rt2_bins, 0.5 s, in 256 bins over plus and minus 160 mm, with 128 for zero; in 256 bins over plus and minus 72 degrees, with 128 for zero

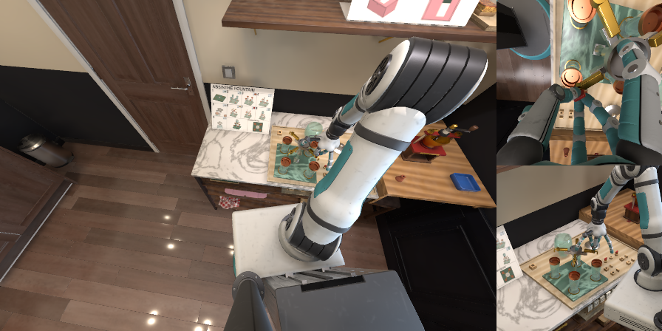R 442 -242 1091, 5 1 -100, 48 -88 1, 4, tips 0 -9 146, 89 -29 145, 6 8 147, -6 8 147, -89 -29 145. Base. Camera 8 177 1792, 50 -6 -86, -13 -99 0

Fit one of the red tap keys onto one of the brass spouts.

0 128 128 126 128 128 128 255 128 125 130 128 128 128 130 130 130 126 130 130 128 128 128 128 128 128
